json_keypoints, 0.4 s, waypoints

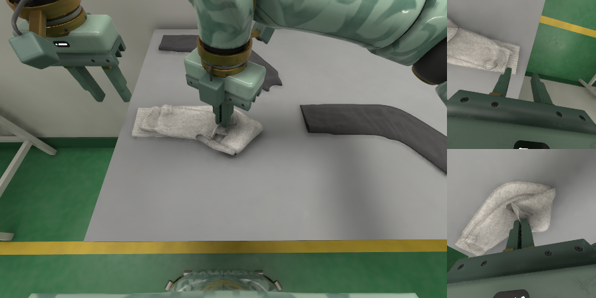R 485 1 192, -2 1 -100, -51 -86 0, 3. L 514 208 229, 0 0 -100, 1 100 0, 40. Base. Head 0 60. Camera 257 0 471, 50 0 -87, 0 -100 0
{"right": {"points": [486.9, -1.2, 311.7, 490.9, 10.5, 191.8, 479.0, -9.4, 191.6]}, "left": {"points": [514.6, 207.7, 348.8, 514.5, 237.5, 228.8, 514.2, 177.7, 228.8]}, "base": [0.0, 0.0, 0.000], "head": [-0.001, 1.048]}

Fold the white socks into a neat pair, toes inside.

{"right": {"points": [489.7, 4.3, 302.6, 493.6, 15.9, 182.7, 481.9, -3.8, 182.6]}, "left": {"points": [514.6, 207.8, 348.7, 514.6, 237.6, 228.7, 514.3, 177.8, 228.7]}, "head": [-0.001, 1.046]}
